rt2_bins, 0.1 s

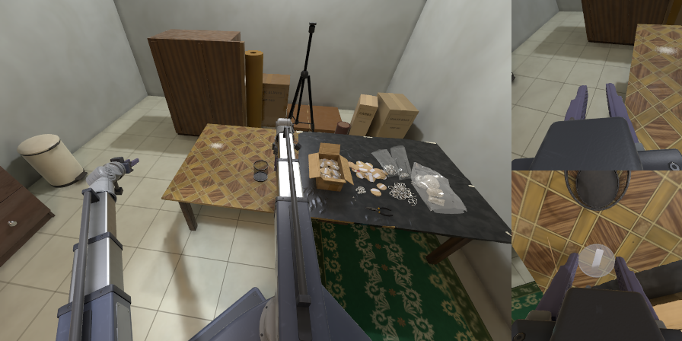R 592 -615 134, 0 1 -100, 35 -94 0, 49. L 891 -16 262, 80 -40 -45, -45 -89 0, 24. Camera 33 -44 839, 58 -44 -68, -60 -80 1

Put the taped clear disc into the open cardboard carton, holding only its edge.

0 120 111 128 126 128 130 112 128 128 128 128 128 128 178
